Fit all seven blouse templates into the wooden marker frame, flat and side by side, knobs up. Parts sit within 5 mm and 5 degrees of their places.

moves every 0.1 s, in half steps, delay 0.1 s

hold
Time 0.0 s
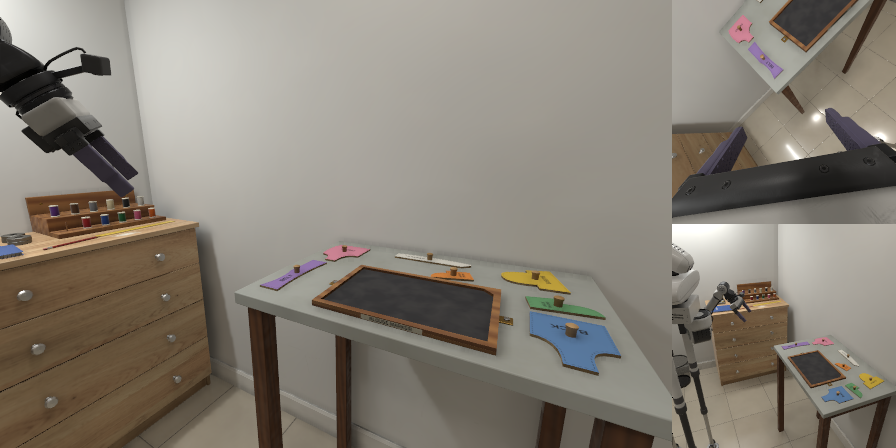C512 R419509369543582538549514414110e351532311

Re507508507
Re517518517
hold
hold
hold
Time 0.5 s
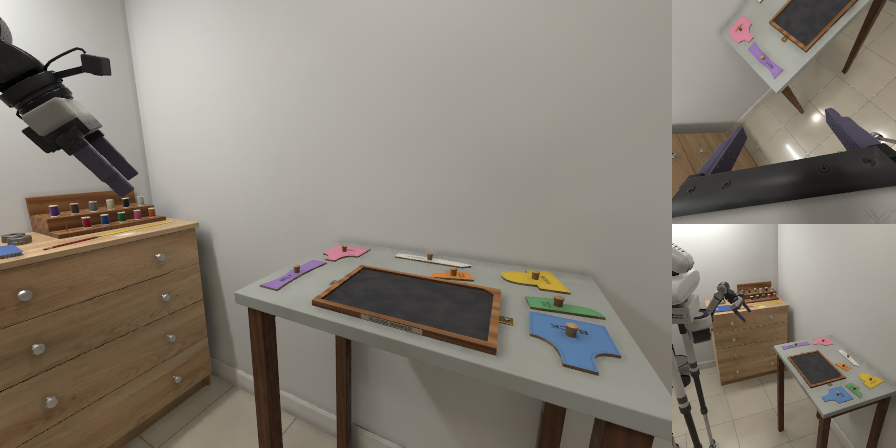C512 R419509369543582538549514414110e353534313

B501500500
B508499504
B521497511
B536495519
B548494524
B556494527
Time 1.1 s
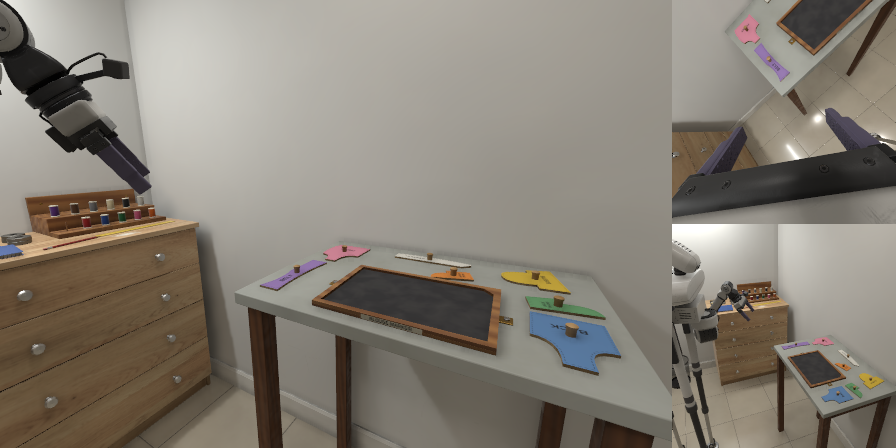C512 R422509376541582540552514416110e357534317

B557494528
B554494527
B546494523
B534495518
B520498511
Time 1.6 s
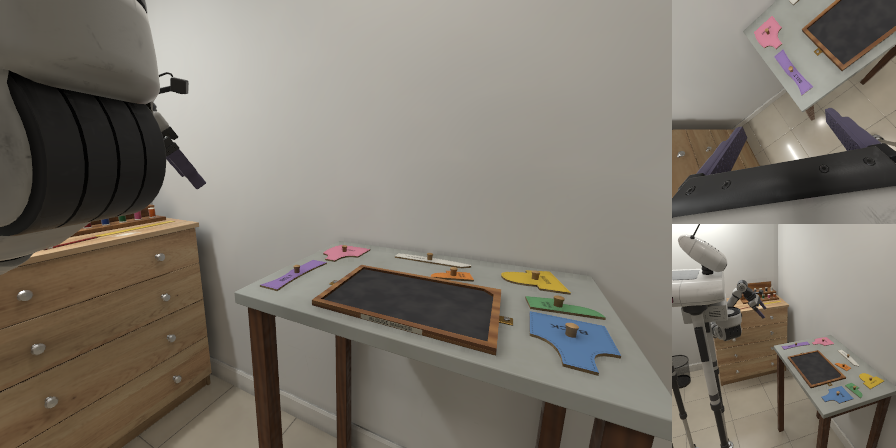C512 R431509398537582543560514421110e372534333

hold
hold
hold
hold
hold
